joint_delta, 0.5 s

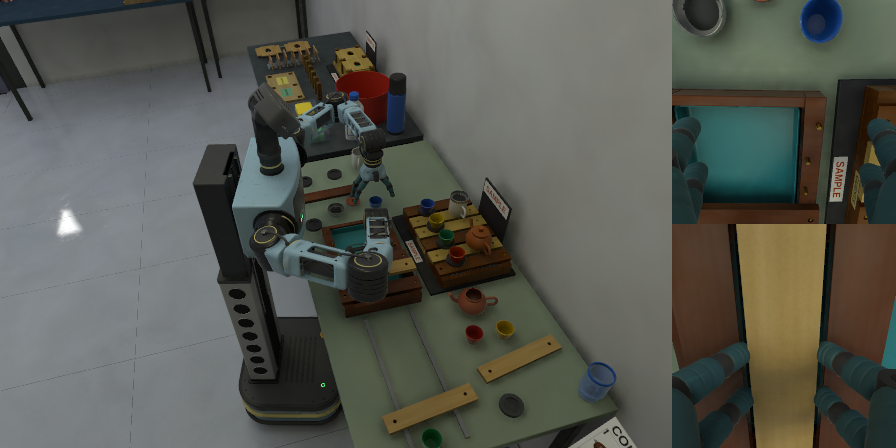R joints 102 33 -112 125 89 -71 -15, 343 -75 921, 0 0 -100, -25 97 0, 43, tips 19 -30 131, 19 29 131, -19 29 131, -19 -30 131. L joints 82 64 -76 136 -88 97 86, 342 195 1005, 0 0 -100, 97 26 0, 112, tips 18 66 131, 19 -66 131, -19 -66 131, -19 66 131. Torso joints 711. Base. Camera 297 -1050 2072, -5 72 -70, 100 3 -4

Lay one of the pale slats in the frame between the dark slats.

R492497494494490506499485t500507498i500485497m500486496r500515496 Lt500500500i500500500m500500500r500500500 B500500500
